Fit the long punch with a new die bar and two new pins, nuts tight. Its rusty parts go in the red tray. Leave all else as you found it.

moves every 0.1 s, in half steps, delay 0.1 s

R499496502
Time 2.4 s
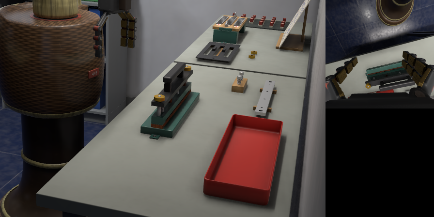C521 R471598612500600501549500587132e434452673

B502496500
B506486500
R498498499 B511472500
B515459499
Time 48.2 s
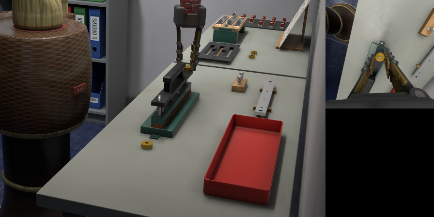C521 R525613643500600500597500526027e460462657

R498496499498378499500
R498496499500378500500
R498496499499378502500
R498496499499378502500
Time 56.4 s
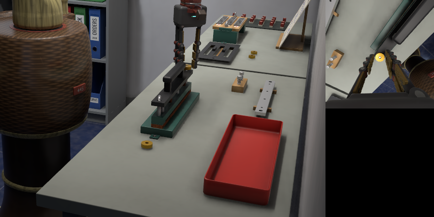C521 R525612643500600500404500471037e459461657

R496498499502620501500
R498498499501620498500
R498496499501620498500
R497496501500620500500
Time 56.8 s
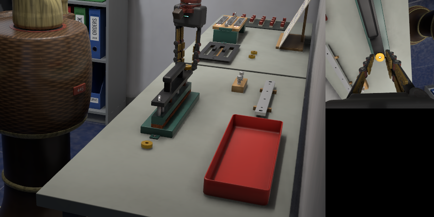C521 R525612643500600500417500556037e459462657

R496496499502622501500
R498498499500622500500
R498496499501620498500
R496496499501620498500
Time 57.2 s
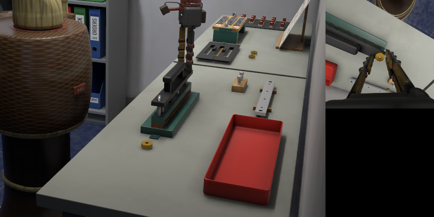C521 R525612643500600500491500600037e460462657

R496496499503620499500
R496498499502620501500
R498498499500620500500
R498496499500620500500
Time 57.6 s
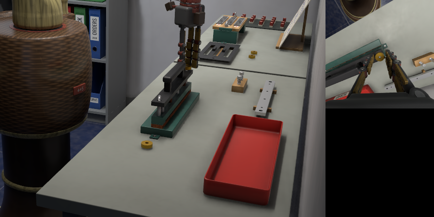C521 R525612643500600500572500570037e460462657

R497496501501620498500
R496496499501620498500
R496496499501620498500
R498496499501620498500
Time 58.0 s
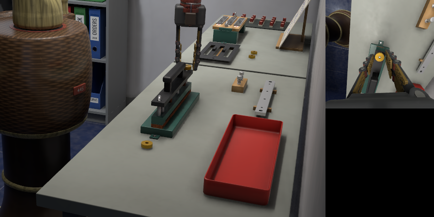C521 R525612643500600500599500489037e459462657

R498498499503620499500
R498498499502620501484
R496496499500620500500
R497496501500612500500
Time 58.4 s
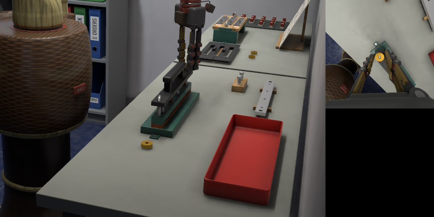C521 R525612643500600500554500416037e460462657

R497496501501572498500
hold
hold
hold
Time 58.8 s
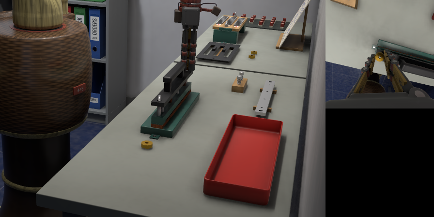C521 R525612643500600500503500400028e459462657

R496496499500500500492
hold
hold
hold
hold
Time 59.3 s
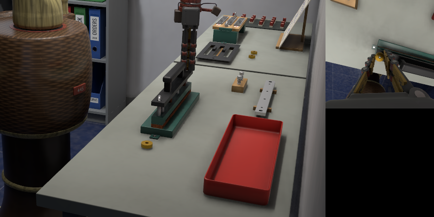C521 R525612643500600500503500400027e459461657

hold
R496496501
hold
hold
R496496501500450500500
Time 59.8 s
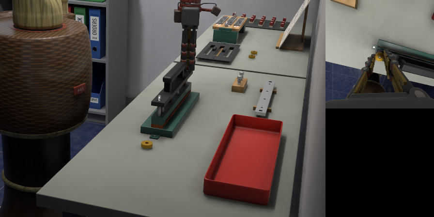C521 R525612643500600500503500400027e459461657

R496496499500400500500
R496496499499380502500
R496494501497378501500
R496494501498378499500
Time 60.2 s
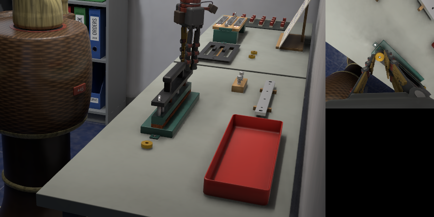C521 R525612643500600500557500418027e459461657

R496496501500378500500
R496496501500378500500
R496496501500380500500
R496496501499380502500
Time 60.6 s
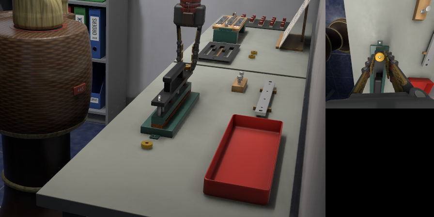C521 R525612643500600500600500493027e459461657

R496494501497378501500
R496494501500378500500
R496494501499378502500
R496494499499378502500
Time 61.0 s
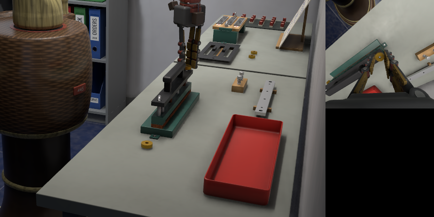C521 R525612643500600500568500573027e459461657

R496494501499378502500
R496494501499378502500
R496494501497378501500
R496494501498380499500
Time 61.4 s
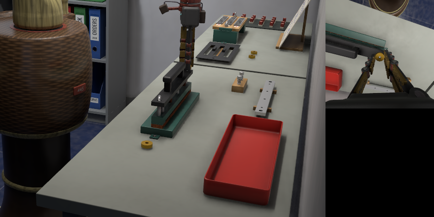C521 R525612643500600500485500599027e459461657

R496494501498380499500
R496494499497378501500
R496496499497378501500
R496496501498378499500
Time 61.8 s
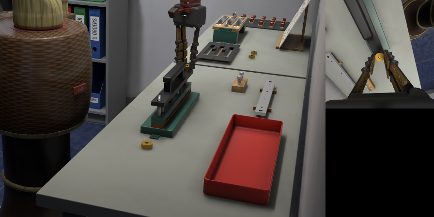C521 R525612643500600500414500551027e459461657

R496494501500378500510
R496494501500378500500
R496496501498386499500
R496496501498428499500
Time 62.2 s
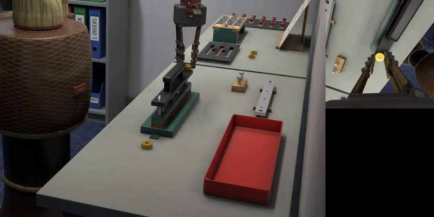C521 R525612643500600500406500465027e459461657

R496496501500482500500
R498496499500546500500
R499496497500594500500
R499496497500616500500
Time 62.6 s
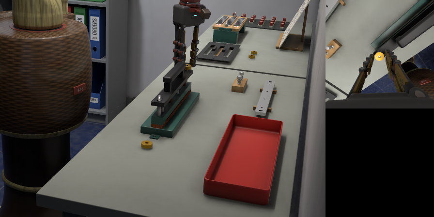C521 R525612643500600500414500449037e459461657

R498496499501622498500
R498496499501622498500
R496496499501620498500
R498498499503620499500
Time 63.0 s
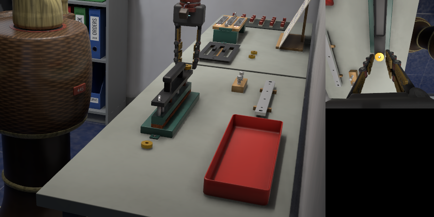C521 R525612643500600500406500533037e459461658

R498498499502622501500
R498496499502622501500
R498496499500622500500
R496496499501622498500
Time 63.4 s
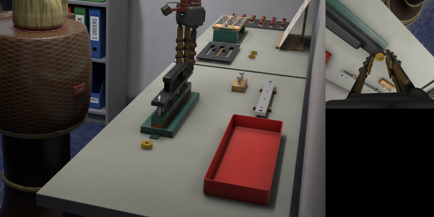C521 R525612643500600500467500594037e459461657

R496496499501620498500
R496496499500620500500
R498498499502622501500
R498498499501622498500
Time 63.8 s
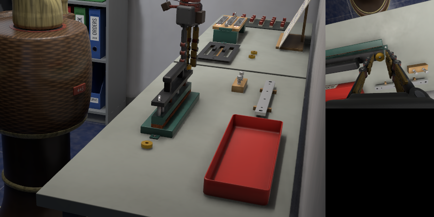C521 R525612643500600500552501585037e459461657

R498496499501620498500
R496496501501620498500
R496496499503622499500
R498496499502622501500
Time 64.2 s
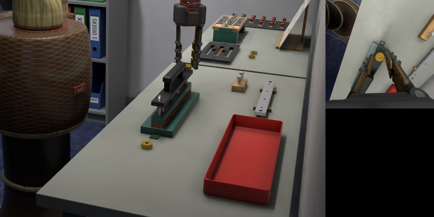C521 R525612643500600500599500513037e459461657

R498496499500622500500
R498498499500620500500
R496498501501620498484
R496496499501622498500
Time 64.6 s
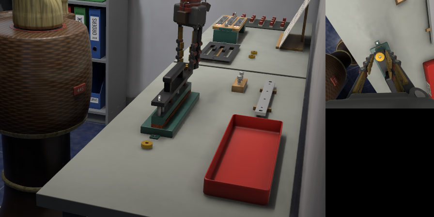C521 R525612643499600500572500430037e459461657

R496496499501614498500
R498496499500572500500
R498498499500518500500
R498496499500454500500
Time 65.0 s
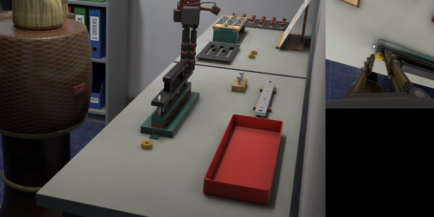C521 R525612643500600500505500400029e459461657

R498496499500404500500
R498496499500382500500
R497496501500380500490
R497496501500380500500
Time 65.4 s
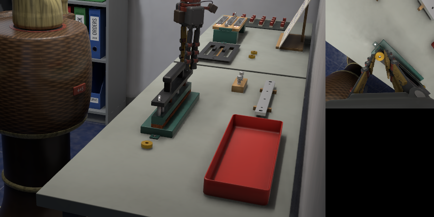C521 R525612643500600500557500418028e459461657

R497496501500378500500
R497496501500378500500
R497496503500378500500
R497496503500378500500
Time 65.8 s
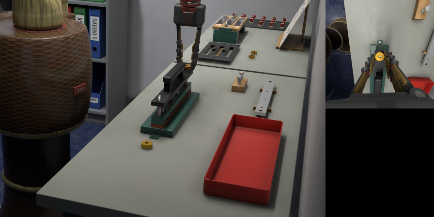C521 R525612643500600500600500493028e459461657

R495496503499380502500
R495496503499380502500
R495496503499378502500
R493496502499378502500
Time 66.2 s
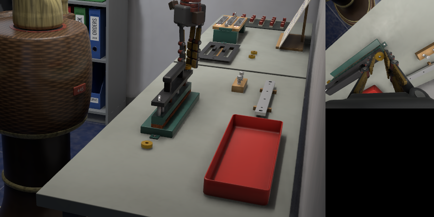C521 R525612643500600500568500573028e459461658

R493496502499380502500
R494496500499380502500
R494496500499378502500
R494496500497378501500
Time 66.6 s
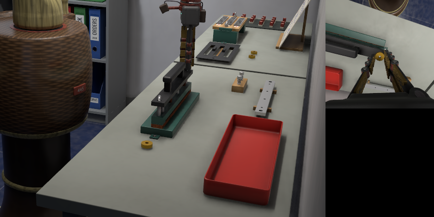C521 R526612643500600500486500599028e459461657

R494496500497380501500
R494496498498380499500
R494496498500378500500
R494496498497378501500
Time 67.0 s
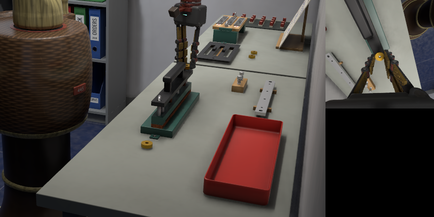C521 R525611643500600500414500551028e459461657

R494496498498378499500
R496496499498380499500
R497494497497380501500
R496492499497378501500
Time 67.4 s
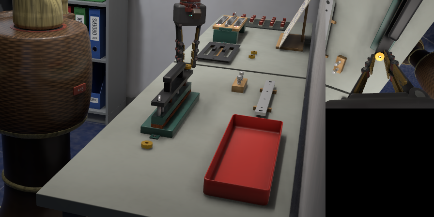C521 R525611643500600500406500465028e459461657

R496492499500386500500
R498494499500428500500
R498496499500474500500
hold
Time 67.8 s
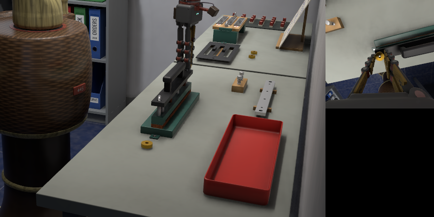C521 R525611643500600500455500411028e458461658

hold
R496488499
R497476501
R502464520500504500500
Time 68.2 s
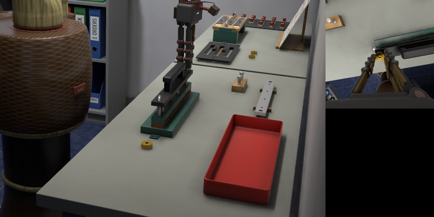C521 R525610643500600500457500410028e458460658

R510464543500508500500
R518488571500512500500
R524520585502516501500
R524552579502516501500
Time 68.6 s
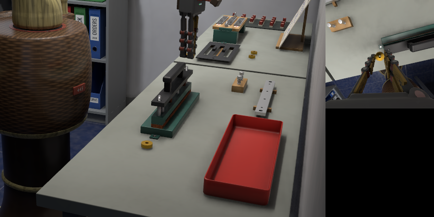C521 R528606654500600499450499413028e457458662

R519570560503512499500
R505588531
R500594508
R494586498
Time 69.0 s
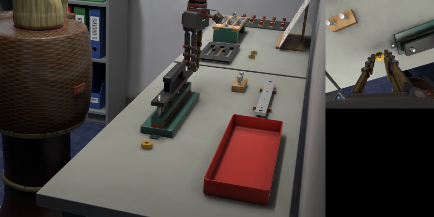C521 R532622665499600500445499417028e467467667

R497566497
R496542499
R496524499501502498510
R498508499499502497509
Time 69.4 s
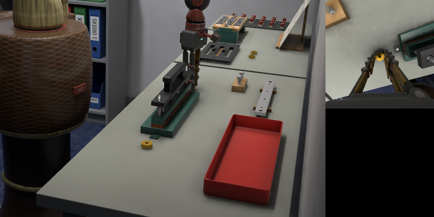C521 R531636665499600500444500417028e476476667

R496500499500500500500
hold
R499496497500500500500
hold
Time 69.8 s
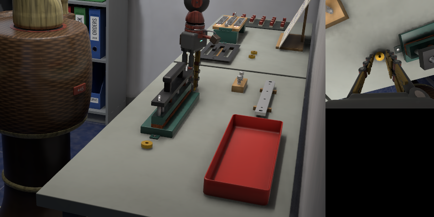C521 R531636665500600500444500417037e476477667

hold
hold
R496476499
R496454499
R498426499
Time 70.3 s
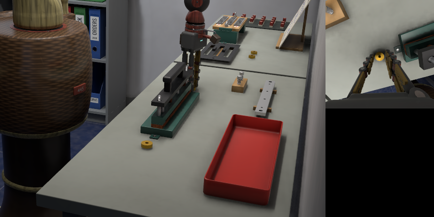C521 R531635665500600500444500417037e476476667

R497410501
R498398499
R497396497500502500500
R493402483500510500500
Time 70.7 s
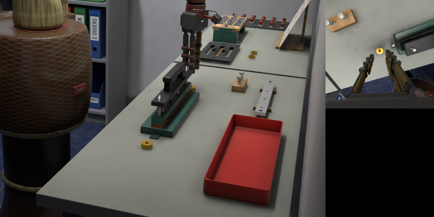C521 R531618665500600500444500417037e466465667

R489414463499522502509
R479444435501540503500
R473470412502554501500
R468486400500562500500
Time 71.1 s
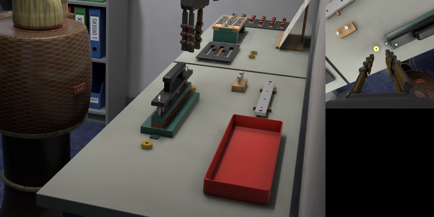C521 R529601658500600500431500427037e455457665

R468488400500564500500
R468488402499564502500
R468488402497562501500
R468488400497562501500
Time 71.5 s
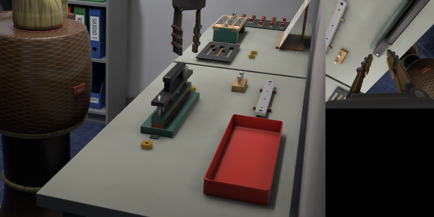C521 R523598637500600501406501466046e450455656

R466490401498562499500
R468496402498562499500
R471508411497556501500
R481530440499538502500
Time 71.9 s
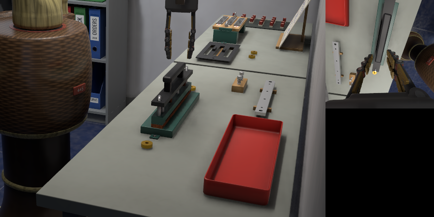C521 R517597616501600501401501511046e447455648

R490548472498518499468
R496544492
R497528501
R497508501
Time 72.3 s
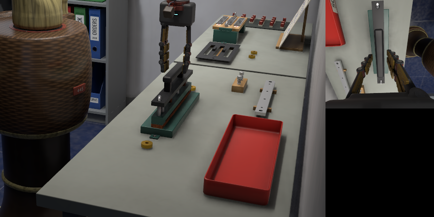C521 R515605608500600500404500529046e451459643

R496500501500500500500
Re523494486
hold
hold
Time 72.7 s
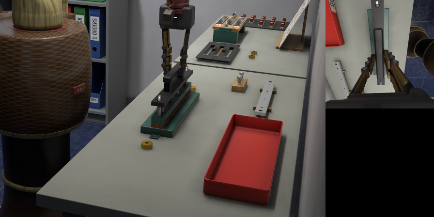C521 R514607608500600500404500528026e452459642

hold
hold
hold
R498490499
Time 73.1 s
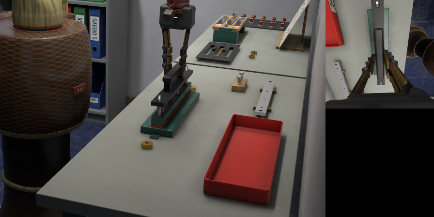C521 R515607608500600500404500529025e453459642

R498478499
R498460499
R493452502
R470454507
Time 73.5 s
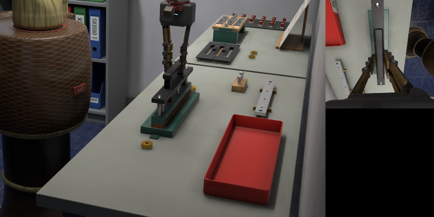C521 R515603608500600500404500528025e451457643

R443470516
R424502520
R418532522
R422552522
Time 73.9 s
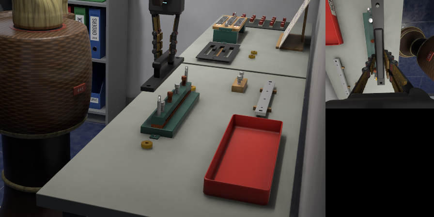C521 R505598611501600500404501528025e442452647

R431562518
R454576513
R480584504
R496576501
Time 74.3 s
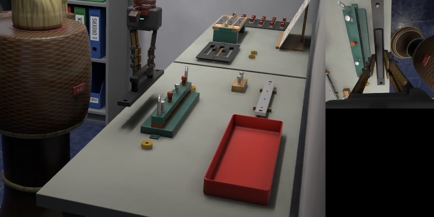C521 R491612615501600500404501528025e442455645

R497558501
R497534501
R496518501500500500520
hold
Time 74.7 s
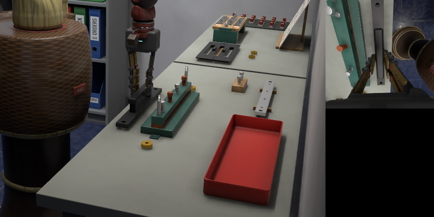C521 R491626615500600500404500528025e451463640

hold
R498496499
hold
hold
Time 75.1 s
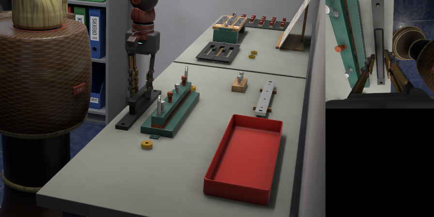C521 R491627615500600500404500528033e451463639

hold
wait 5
R500498500
hold
hold
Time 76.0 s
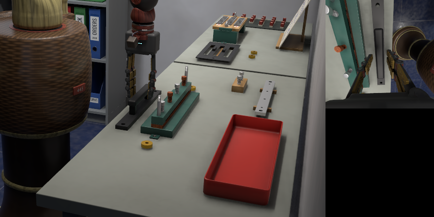C521 R491627615500600500404500528045e452464639

hold
R497474501
R502452501
R525436493
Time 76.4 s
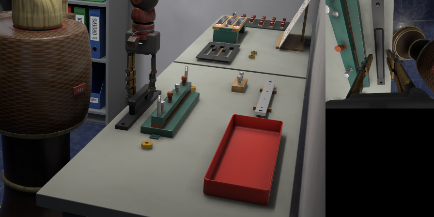C521 R491626615499600500404499528045e451463640

R549434484
R577446474
R591470472
R584508474
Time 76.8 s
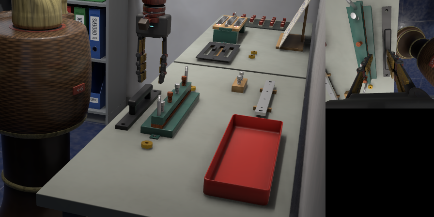C521 R501613612500600500404500528045e449458642

R562540482
R530560491
R506564495499500497475
R494550498
